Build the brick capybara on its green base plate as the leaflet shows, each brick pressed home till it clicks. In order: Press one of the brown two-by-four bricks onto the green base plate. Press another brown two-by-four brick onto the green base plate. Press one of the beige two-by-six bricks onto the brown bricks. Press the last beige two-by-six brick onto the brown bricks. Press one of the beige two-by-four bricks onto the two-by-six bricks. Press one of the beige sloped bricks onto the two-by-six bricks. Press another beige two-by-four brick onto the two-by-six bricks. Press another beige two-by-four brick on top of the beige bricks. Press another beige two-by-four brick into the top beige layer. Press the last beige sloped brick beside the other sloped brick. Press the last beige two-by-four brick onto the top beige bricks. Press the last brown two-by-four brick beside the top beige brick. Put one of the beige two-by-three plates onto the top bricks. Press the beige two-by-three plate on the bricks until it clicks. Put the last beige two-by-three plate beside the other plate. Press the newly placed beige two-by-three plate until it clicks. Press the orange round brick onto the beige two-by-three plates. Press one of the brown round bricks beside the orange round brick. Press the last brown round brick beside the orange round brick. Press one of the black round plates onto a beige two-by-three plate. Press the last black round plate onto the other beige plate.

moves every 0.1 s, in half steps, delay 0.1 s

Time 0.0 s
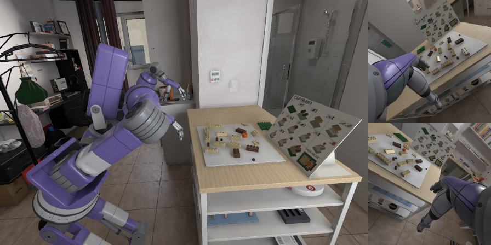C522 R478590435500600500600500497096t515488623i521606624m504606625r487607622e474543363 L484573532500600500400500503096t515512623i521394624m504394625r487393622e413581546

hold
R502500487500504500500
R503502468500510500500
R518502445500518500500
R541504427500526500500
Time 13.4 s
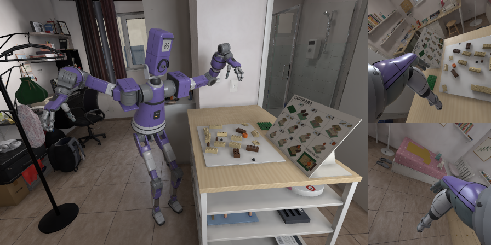C522 R355572449500600500464500407096t515488623i521606624m504606625r487607622e340532544 L586552571500600500441500581096t515512623i523394624m506394625r490460566e554561634

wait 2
L502500479t500496501i500507501m500504500
L506500454t500490501i500508501m500510500
L510500425t500489501i501507501m500512500
L514500403t500494500i501505500m500505500
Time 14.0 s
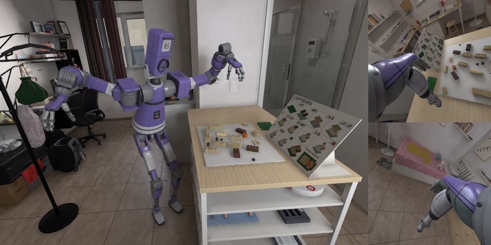C522 R355572449500600500464499407096t515488623i521606624m504606625r487607622e340532544 L587552564500600500441500581089t515505624i523402625m506401625r490460566e555558633

L517500383t500499500i500501500
L518504378t500489501i500506500m500505500r500500498
L516526385t500498500i500502500m500502500r500500499
L512552399t500492500i500504500m500504500
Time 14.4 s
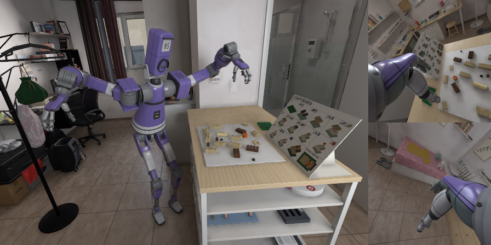C522 R355572449500600500464499407096t515488623i521606624m504606625r487607622e340532544 L590553539500600501441499581075t515497625i524407626m506407625r490460565e557543623

L509588442t500504500i500499500m500499500r500500501e513520482
L504618480
L501632499
L500630503
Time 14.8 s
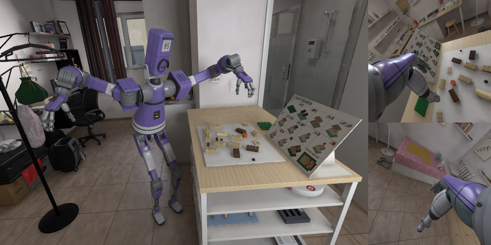C522 R355572449500600500464500407096t515488623i521606624m504606625r487607622e340532544 L591574529500600501441499581077t515499625i524407626m506407625r490460566e560544617

L499634501
L499630499
L500620500
L500610503
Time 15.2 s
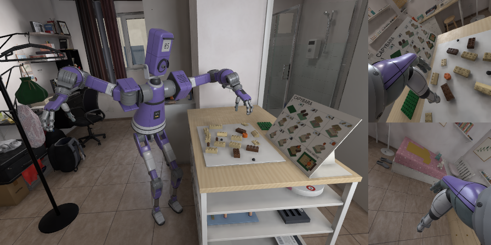C522 R355572449500600500464500407096t515488623i521606624m504606625r487607622e340532544 L591602529500600500441500581078t515500625i524407626m506406625r490460566e560554621

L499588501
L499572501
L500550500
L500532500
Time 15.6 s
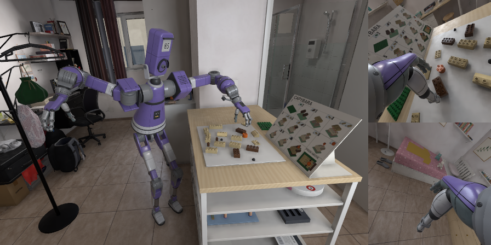C522 R355572449500600500464500407096t515488623i521606624m504606625r487607622e340532544 L591620529500600500441500581078t515500625i524407626m506406625r490460566e561557621

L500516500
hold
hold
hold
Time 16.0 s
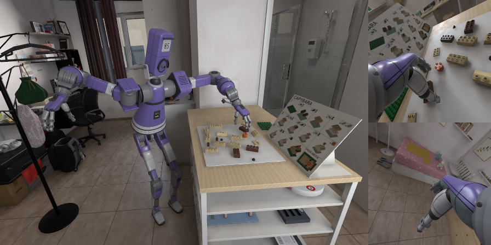C522 R355572449500600500464500407096t515488623i521606624m504606625r487607622e340532544 L591623529500600500441500581078t515500625i524407626m506406625r490460566e561557620

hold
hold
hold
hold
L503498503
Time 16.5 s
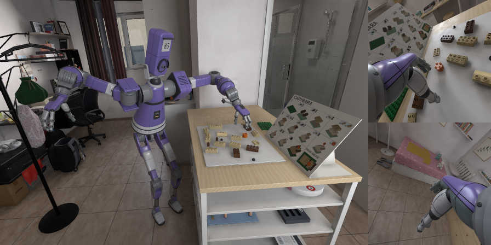C522 R355572449500600500464500407096t515488623i521606624m504606625r487607622e340532544 L591623529500600500441500581078t515500625i524407626m506406625r490460566e561557620

L510494507501498499500
L519488515502498496500
L526482522503496494500
L531480531503494494500
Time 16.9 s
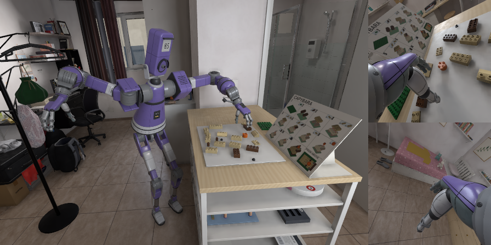C522 R355572449500600500464500407096t515488623i521606624m504606625r487607622e340532544 L594621531502600501440500580078t515500625i524407626m506406625r490460566e561558621

L535476535502494493500
L539474540503494494500
L541474544503494494500
L539476548503494494500
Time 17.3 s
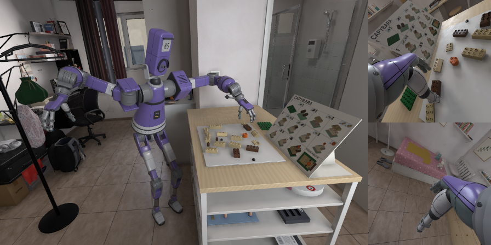C522 R355572449500600500464500407096t515488623i521606624m504606625r487607622e340532544 L602616539506600503437502577078t515500625i524407626m506406625r490460566e558560626

L533478548504494496500
L528480545504494499500
L524486541e489522515
L521490535500500503500e490522512
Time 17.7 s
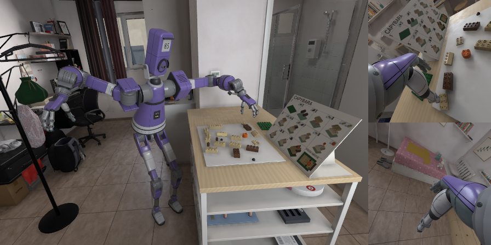C522 R355572449500600500464500407096t515488623i521606624m504606625r487607622e340532544 L609611549508600505434501575078t515500625i524407626m506406625r490460566e556564631

Re499502499 L512494525500504506500e494548503
L508494514500506506500e497558494
L500500500498512507500e504566480
L495502486498516507500e508562471
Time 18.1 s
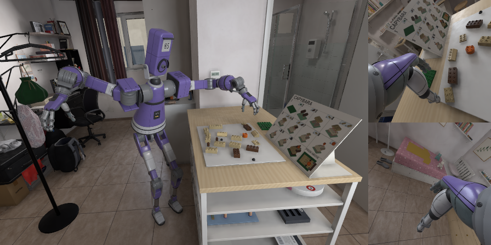C522 R355572449500600499464499407096t515488623i521606624m504606625r487607622e339533544 L612610555505600505435500576078t515500625i524407626m506406625r490460566e554571633

L492496477498518507500e508546471
L491492476497518506500e510532469
L488490470496520504500e510530466
L487488466497520503500e513522464
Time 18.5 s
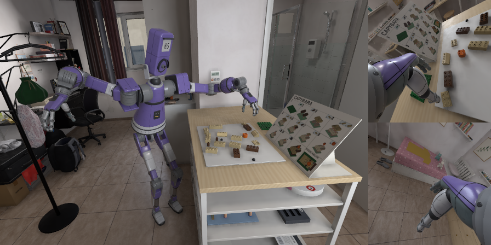C522 R355572449500600500464499407096t515488623i521606624m504606625r487607622e339533544 L610609550500600503446498584078t515500625i524407626m506406625r490460566e556582627

L489488464499520501500e513518464
L487486466499520501500e511514465
L487484468497518500500e510512466
L490484471497516500500e510504472
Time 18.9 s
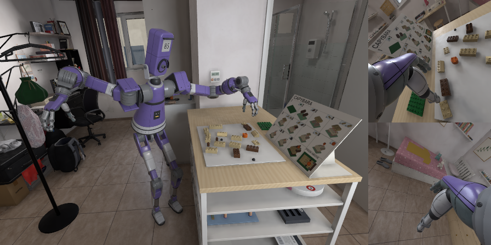C522 R355572449500600500464499407096t515488623i521606624m504606625r487607622e339533544 L607606542500600501459499591078t515500625i524407626m506406625r490460566e558586620

L491488476497512500500e507504478
L492490483499508499500
L496494490500506500500
L499498496
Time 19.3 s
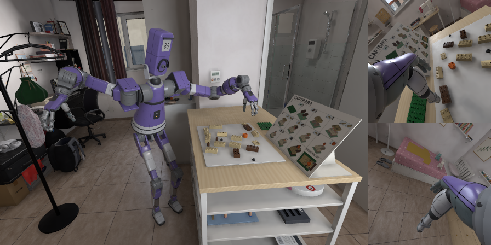C522 R355572449500600500464500407096t515488623i521606624m504606625r487607622e339533544 L605604538500600500467500594078t515500625i524407626m506406625r490460566e560587615

hold
hold
L490486495499494499500
L479476489499484499500
